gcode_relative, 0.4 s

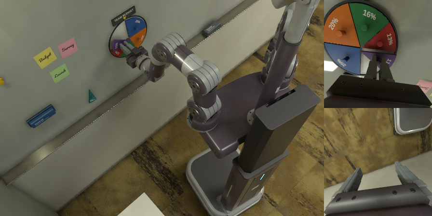R 296 -459 853, 0 0 -100, 0 100 0, 94. L 556 300 1155, 98 21 0, -21 98 3, 13. Base. Camera -430 583 2237, 47 -21 -86, -49 -87 -6

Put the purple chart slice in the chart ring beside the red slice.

T2 G91 G1 X9.1 Y1.2 Z0.7 A0.0 B0.0 C0.0 S11.7
